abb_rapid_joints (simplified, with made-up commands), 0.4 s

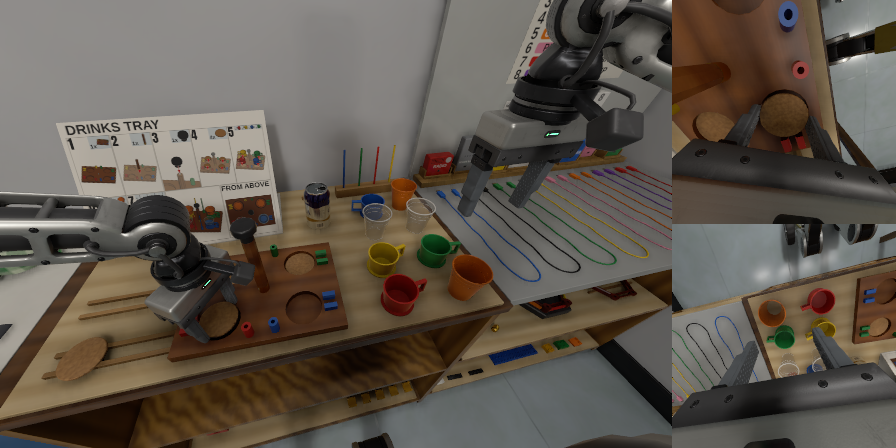R joints 105 71 -79 119 -73 109 -129, 345 -300 242, 0 -1 -100, 0 100 -1, 76. L joints 102 39 -117 117 -90 69 -46, 373 140 46, 0 0 -100, -85 53 0, 64. Torso joints 344. Base. Head -13 41. Camera 122 -19 445, 73 -16 -66, -22 -98 0
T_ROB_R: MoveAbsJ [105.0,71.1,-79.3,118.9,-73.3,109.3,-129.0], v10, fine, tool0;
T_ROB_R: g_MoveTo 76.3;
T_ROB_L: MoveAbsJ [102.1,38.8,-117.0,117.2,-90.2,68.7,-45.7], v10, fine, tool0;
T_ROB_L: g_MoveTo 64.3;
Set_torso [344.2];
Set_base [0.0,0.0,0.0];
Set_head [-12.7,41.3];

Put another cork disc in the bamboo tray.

T_ROB_L: MoveAbsJ [101.3,38.7,-117.4,116.8,-91.2,68.0,-45.6], v20, fine, tool0;
T_ROB_L: g_MoveTo 76.3;
